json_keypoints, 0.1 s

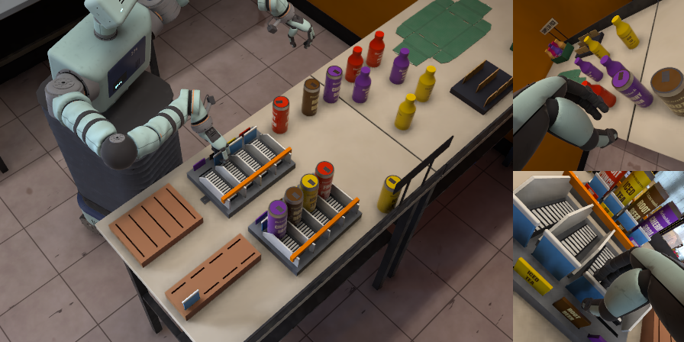R 499 -61 61, 0 2 -100, 97 -25 -1, 17, tips 11 25 104, 18 54 105, 4 54 105. L 551 342 213, 0 0 -100, -83 -56 0, 23, tips 13 -22 104, 20 -57 105, 5 -57 105. Base. Camera 1129 -915 1511, -29 49 -82, 86 51 0
{"right": {"points": [499.8, -64.3, 180.5, 481.6, -56.6, 60.7, 517.4, -66.0, 60.4], "thumb": [11.3, 24.7, 103.9], "index": [17.9, 54.4, 105.4], "middle": [3.5, 54.2, 105.0]}, "left": {"points": [550.8, 342.0, 332.6, 533.5, 330.1, 212.5, 569.0, 354.0, 212.7], "thumb": [12.6, -21.7, 104.4], "index": [20.3, -57.2, 105.3], "middle": [5.3, -57.0, 105.5]}, "base": [0.0, 0.0, 0.000]}

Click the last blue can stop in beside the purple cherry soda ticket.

{"right": {"points": [499.6, -64.2, 184.3, 481.3, -56.5, 64.5, 517.3, -65.9, 64.2], "thumb": [11.2, 24.9, 103.9], "index": [18.8, 54.8, 105.4], "middle": [4.6, 54.7, 105.3]}, "left": {"points": [550.6, 342.1, 332.5, 533.4, 330.3, 212.5, 568.8, 354.1, 212.6], "thumb": [12.2, -20.9, 103.9], "index": [20.3, -57.1, 105.3], "middle": [4.6, -57.3, 105.2]}}
